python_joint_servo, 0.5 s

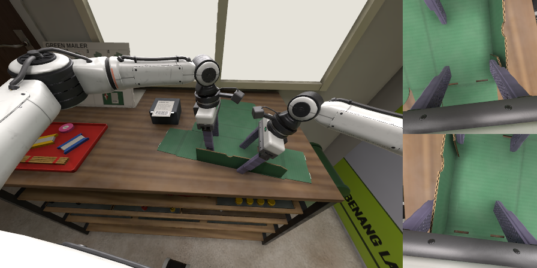R joints 83 33 -91 91 96 -66 -34, 496 -49 18, 2 38 -92, 100 -2 1, 101. L joints 94 24 -96 84 98 -78 -31, 511 63 54, 1 -14 -99, -100 1 -2, 79. Torso joints 268. Base. Camera 147 19 460, 69 17 -71, 24 -97 0
right.servo_j([1.456, 0.572, -1.588, 1.586, 1.681, -1.155, -0.587])
right.gripper.move(0.101)
left.servo_j([1.642, 0.413, -1.683, 1.462, 1.705, -1.369, -0.545])
left.gripper.move(0.079)
torso.move(0.268)
base.move(0.000, 0.000, 0.000)

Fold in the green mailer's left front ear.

right.servo_j([1.439, 0.553, -1.592, 1.542, 1.709, -1.172, -0.617])
right.gripper.move(0.100)
left.servo_j([1.652, 0.412, -1.670, 1.458, 1.725, -1.389, -0.548])
left.gripper.move(0.080)
